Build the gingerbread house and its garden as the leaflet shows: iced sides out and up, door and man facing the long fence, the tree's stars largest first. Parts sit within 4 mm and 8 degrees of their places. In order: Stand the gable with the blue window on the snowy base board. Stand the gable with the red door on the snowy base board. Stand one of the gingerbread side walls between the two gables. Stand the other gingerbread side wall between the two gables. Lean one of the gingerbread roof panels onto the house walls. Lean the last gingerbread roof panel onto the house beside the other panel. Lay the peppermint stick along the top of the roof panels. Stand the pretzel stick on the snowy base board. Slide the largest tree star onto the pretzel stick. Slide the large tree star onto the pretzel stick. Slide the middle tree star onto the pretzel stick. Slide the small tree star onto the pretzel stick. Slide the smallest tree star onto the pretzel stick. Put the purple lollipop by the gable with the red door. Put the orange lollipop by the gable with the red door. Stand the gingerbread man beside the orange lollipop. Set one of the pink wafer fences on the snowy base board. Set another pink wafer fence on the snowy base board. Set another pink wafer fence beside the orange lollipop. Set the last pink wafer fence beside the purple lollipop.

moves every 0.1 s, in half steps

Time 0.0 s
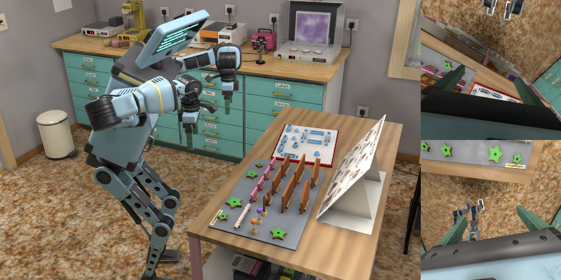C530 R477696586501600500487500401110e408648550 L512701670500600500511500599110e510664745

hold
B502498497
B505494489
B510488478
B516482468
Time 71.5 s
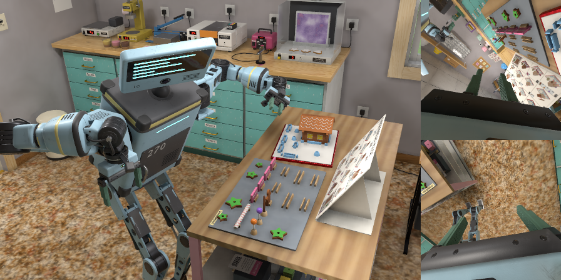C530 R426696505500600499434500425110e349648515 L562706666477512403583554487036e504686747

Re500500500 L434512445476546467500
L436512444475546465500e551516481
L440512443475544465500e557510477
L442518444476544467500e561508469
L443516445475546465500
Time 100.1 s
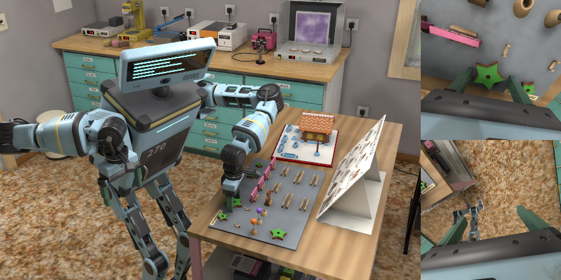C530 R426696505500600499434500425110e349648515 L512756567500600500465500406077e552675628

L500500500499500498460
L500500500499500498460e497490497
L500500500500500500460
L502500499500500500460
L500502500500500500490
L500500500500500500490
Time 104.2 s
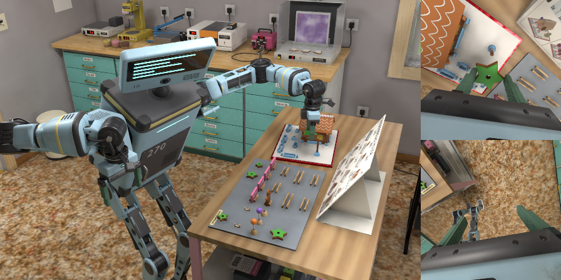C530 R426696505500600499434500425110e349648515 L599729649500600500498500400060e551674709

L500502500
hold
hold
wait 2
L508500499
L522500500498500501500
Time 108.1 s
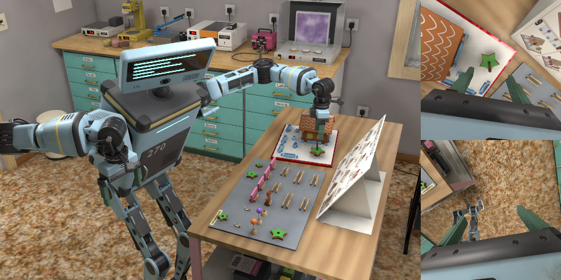C530 R426696505500600499434500425110e349648515 L608726648500600498497498400073e554673704

L502486499
hold
hold
hold
B499499498
B498493490
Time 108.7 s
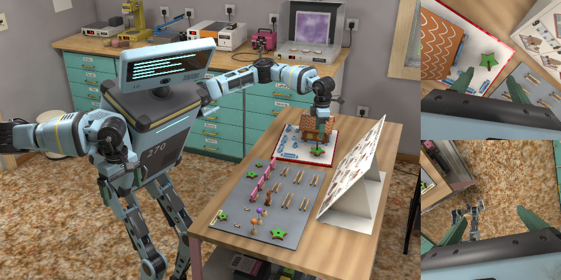C530 R425696505500600499433500426110e349648515 L609726647500600499497499400073e554672703

L497498499 B496485479
B494478470
B492473463
B491470458
B490469456
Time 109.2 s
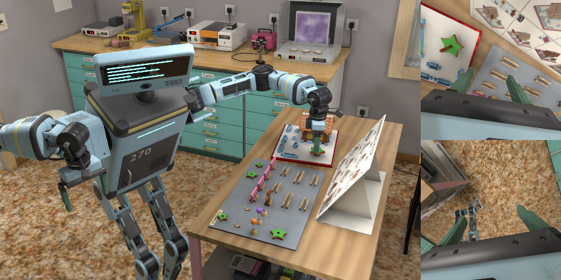C530 R396696499500600499424500435110e325648518 L596725615500600499483499401073e551672681

B491470457
B492473461
B494478468
B496484478
B498492488
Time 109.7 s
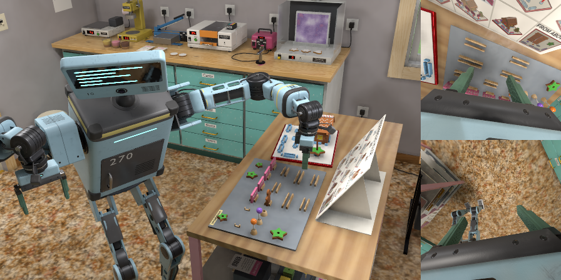C530 R368696497501600499417500445110e298648525 L582725588500600499472499404073e544672656

hold
hold
hold
hold
hold
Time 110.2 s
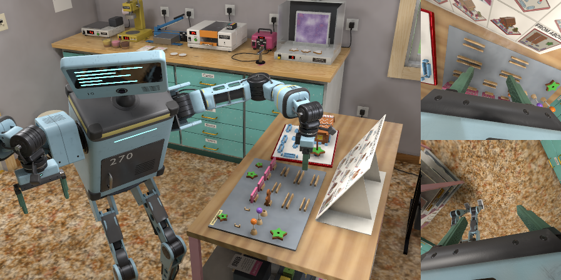C530 R369696497500600499417500445110e297648526 L582725588500600499471499404073e544672655

L500500500
hold
hold
hold
L498490496500500500496
L495484489
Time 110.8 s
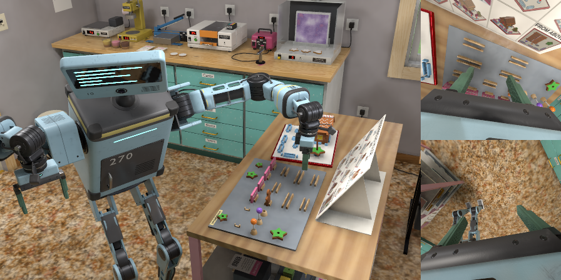C530 R369696497500600499417500445110e297648526 L582725588500600499471499404072e544672655

L485486467
L473496444
L461508425
L454520415500498500500
L452526409
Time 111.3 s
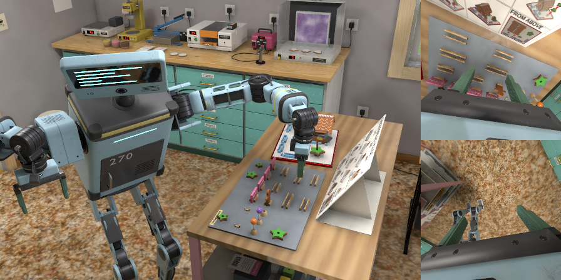C530 R369696497500600499417500445110e297648526 L574725572500600499472499404069e545670643

L453528411500498500500e498492425
L455528410e493492421
L455526410500498500500
L453528411500498500500
L453528411500498500500
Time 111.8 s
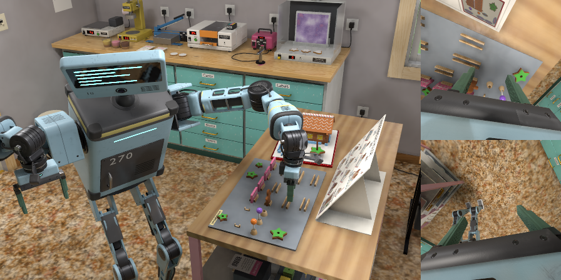C530 R369696497500600499417500445110e297647526 L561733547500600500474500404069e542669621

L454526413500498500500
L456528419500498500500
L462528429
L471526445
L483524464
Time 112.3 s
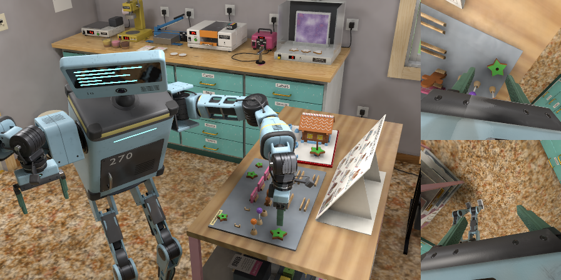C530 R369696497500600499417500445110e297648526 L550740526500600500475500403069e535674601

L492524480499498498500
L497516493
L497506499
hold
hold
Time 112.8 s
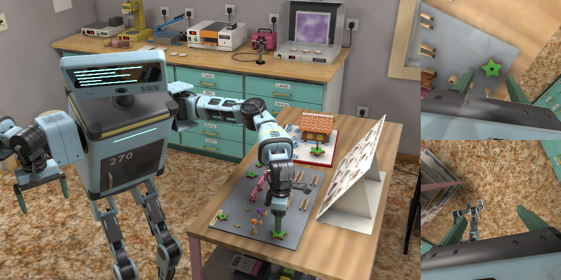C530 R369696497500600499417500445110e297648526 L549743524500600500476500403069e534676598

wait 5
L502500499
hold
hold
hold
L498508501
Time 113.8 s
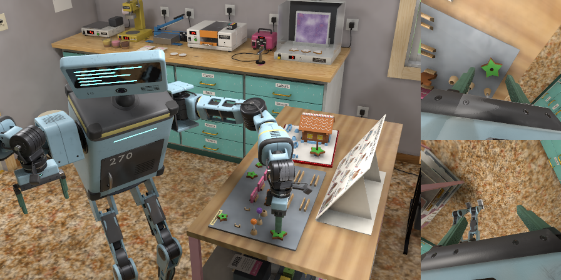C530 R369696497500600499417500445110e297648526 L549744523500600500476500403069e534676598

L498518501498500501500
L499534503
L499544503
L498542501500498500500
L500532500
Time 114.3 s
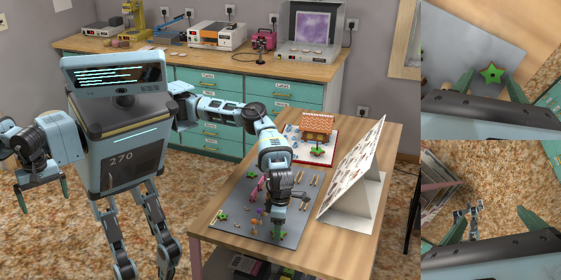C530 R369696497500600499417500445110e297648526 L548753524500600499477499403069e534680598

L500520500
L500510500
hold
L500502500
L500500500500500500460
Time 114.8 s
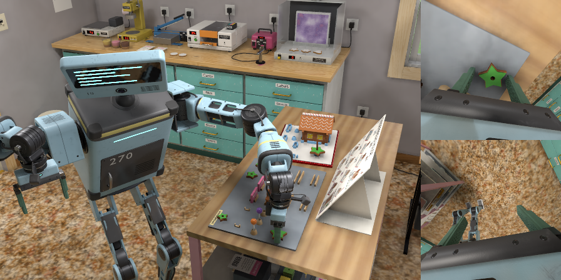C530 R369696497500600499417500445110e297648526 L548755524500600499477499403069e534682597

L500500500500500500460e499494498
L500500500500500500460e499494498
L500500500500500500460e499496498
L500500500500500500490
L500500500500500500490
L500500500500500500490
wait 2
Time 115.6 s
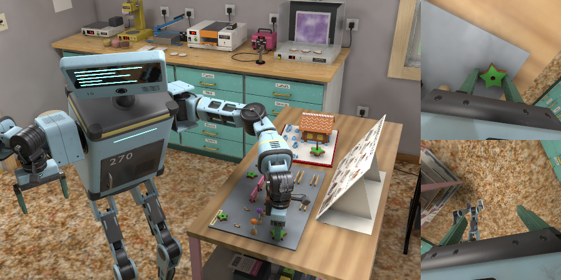C530 R369696497500600499417500445110e297648526 L548755524500600499477499403052e534681597

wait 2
L499492498
L500484500
L504472509
L510466524
L520466548
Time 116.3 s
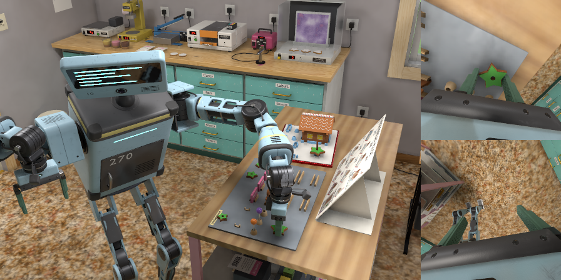C530 R369696497500600499417500445110e297648526 L549750526500600499477499403052e535678600

L530470572
L536474589
L539478596
L538482599
L539482596
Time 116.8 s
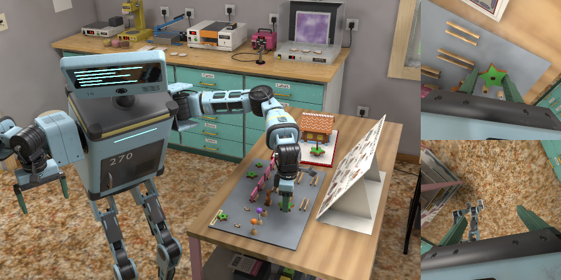C530 R369696497500600499417500445110e297648526 L559743550500600499477499403052e544673624

L539482596
L540482598e503498587
L540482598e499498587
L537482597
L537484597503498501500
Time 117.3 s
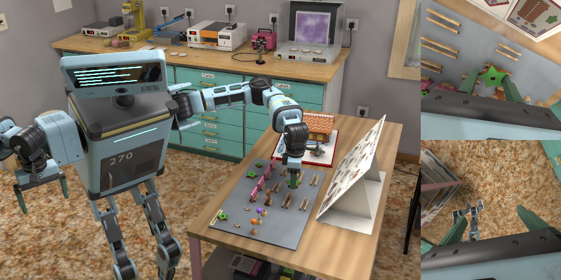C530 R369696497500600499417500445110e297648526 L570738577500600499477499403052e545674650

L539482596
L539482596
L540482598
L540482598
L539482596
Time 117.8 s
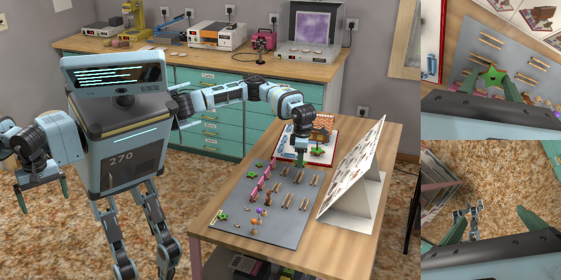C530 R369696497500600499417500445110e297648526 L581733604500600499477499403052e540679670

L539482596
L540482598502498499500
L540482598
L539482596
L539482594
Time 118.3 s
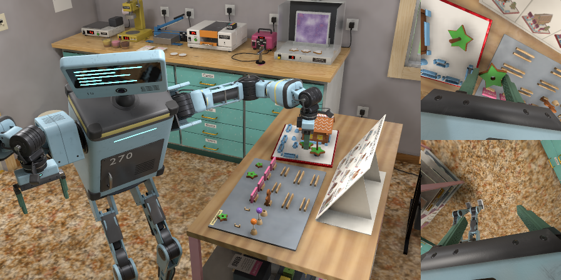C530 R369696497500600499417500445110e297648526 L592728631500600500478499402052e535684682

L536484589
L532490578
L526498565
L518508544
L511514526
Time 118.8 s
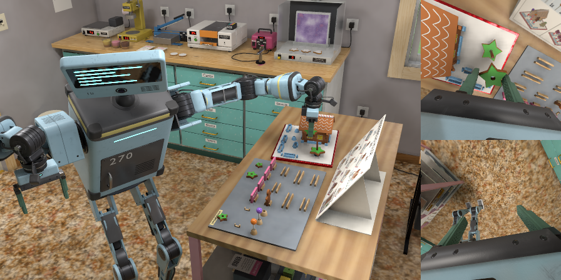C530 R369696497500600499417500445110e297648526 L600727651500600499478499402052e533686686

L505512511
hold
L500502500
hold
hold
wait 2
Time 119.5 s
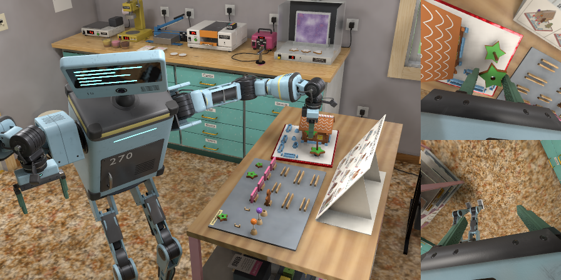C530 R369696497500600499417500445110e297648526 L600729652500600500478500402052e532686686

L509502496
L521504494
L531508492499500498500
L535510490
L525516492
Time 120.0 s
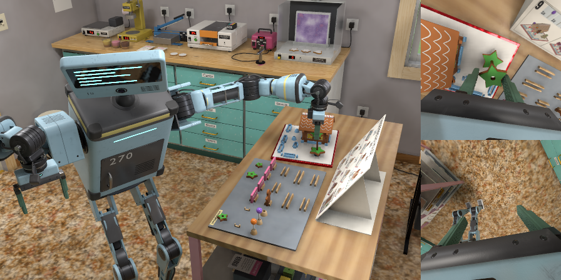C530 R369696497500600499417500445110e297648526 L607731650500600499478499402052e536684680

L509522496
L503524501
L501526502
L502540504
L504552505
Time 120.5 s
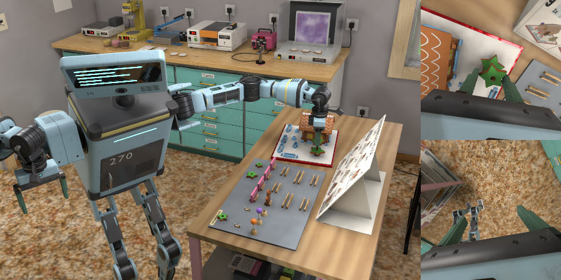C530 R369696497500600499417500445110e297648526 L608740651501600500478500402052e536684679

L504548505
L503538503
L501526502
L500512500
L499504498
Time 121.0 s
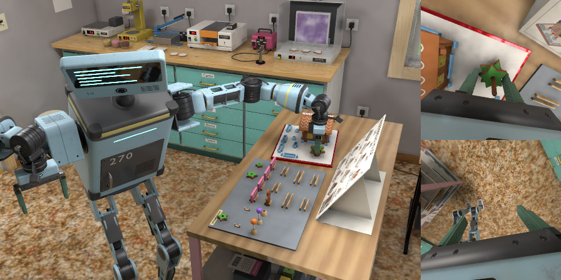C530 R369696497500600499417500445110e297648526 L609747651501600499479500402052e537685679

hold
L500500500
hold
L500500500498500501514
L500500500498500501513
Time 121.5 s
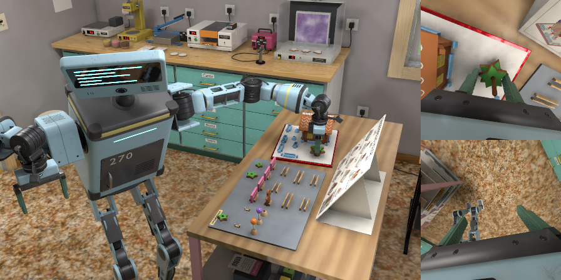C530 R369696497500600499417500445110e297648526 L609747651501600499479499402059e537685679

L500500500500500500500
hold
hold
hold
L500492500
L502480499
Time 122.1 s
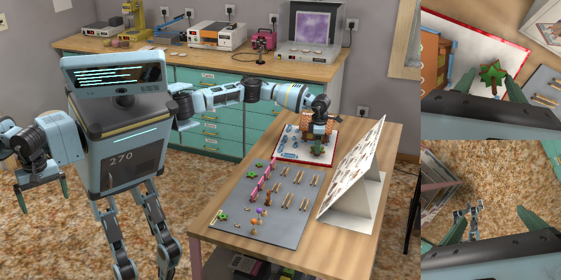C530 R369696497500600499417500445110e297648526 L609747651501600499478499402065e537685679

L501466497
L499454498
L500442500
L495438498500500500496
L470448484500496500500
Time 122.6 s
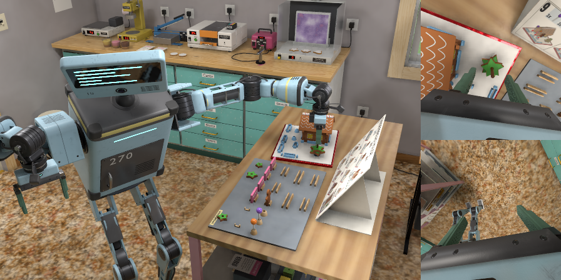C530 R369696497500600499417500445110e297648526 L608733650501600499478499402063e536683679

L440462470500492500500
L421484461500492500500
L411504456501490502500
L408516454501488502500e472522533
L405518452501490502500
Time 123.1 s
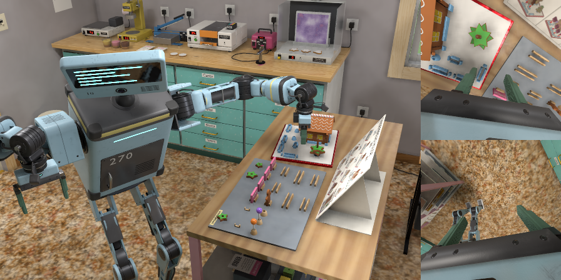C530 R369696497500600499417500445110e297648526 L587730640501600500487500401061e529688690

L405516452499490503500
L406518454499490503500
L406518454499490503500
L406518454499490503500e490512508
L407516452499488503500
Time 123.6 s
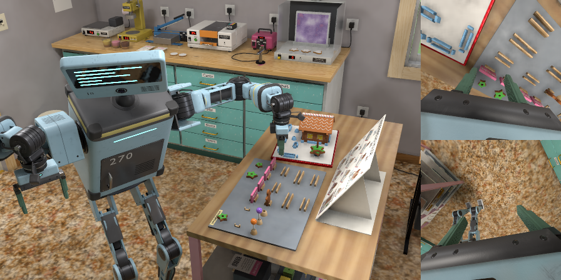C530 R369696497500600499417500445110e297647526 L562734628501600500497500400061e525691695

L407516452499488503500
L408518455501490502500
L414518458499492503500
L425520464499492503500
L440522470499494503500
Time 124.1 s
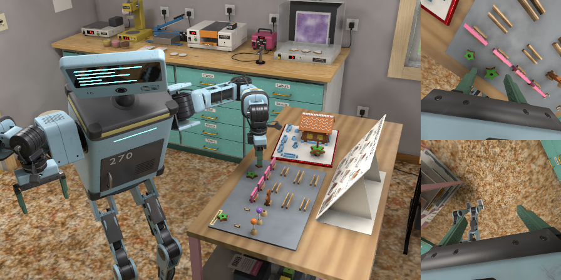C530 R369696497500600499417500445110e297647526 L538739616501600500506500400061e528689692

L459522480499496503500
L478522489
L491516495
L497506499500500500500
hold
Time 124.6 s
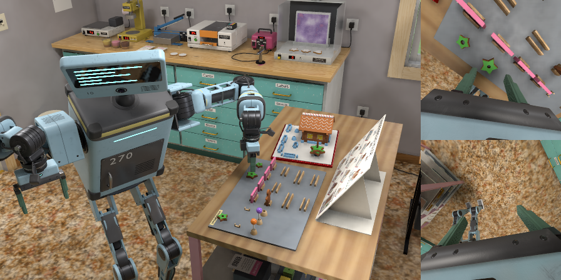C530 R369696497500600499417500445110e297647526 L532743613500600500508500400061e529688690

hold
hold
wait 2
L501510502
L501520502500498500500e497506503
L503534501e498510501
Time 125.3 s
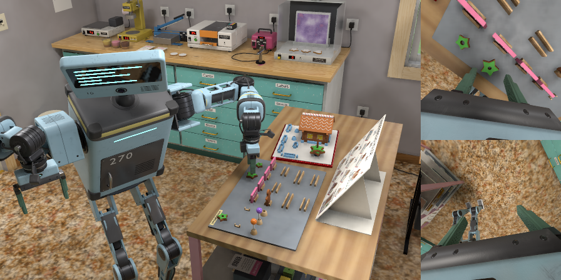C530 R369696497500600499417500445110e297648526 L533746614500600500509500400061e529688690

L503544501
L501544502
L500536500
L500522500
L500512500
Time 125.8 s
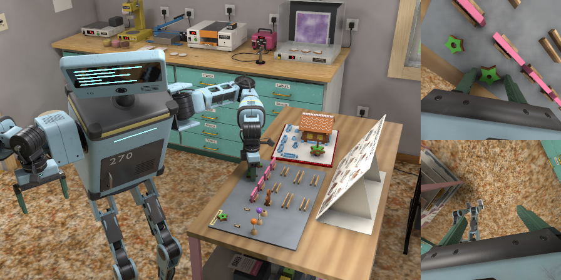C530 R369696497500600499417500445110e297647526 L533756614500600500509500400061e530689690

hold
hold
L500500500498500501460
L500500500498500501460
L500500500500500500460
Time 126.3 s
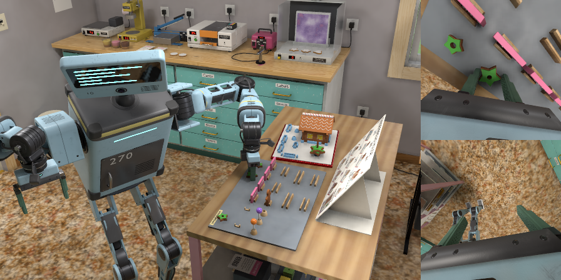C530 R369696497500600499417500445110e297647526 L533756614500600499509499400045e529689690

L500500500500500500460
L500500500500500500490
L500500500500500500490
L500500500500500500490
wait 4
L500492500
L502484499
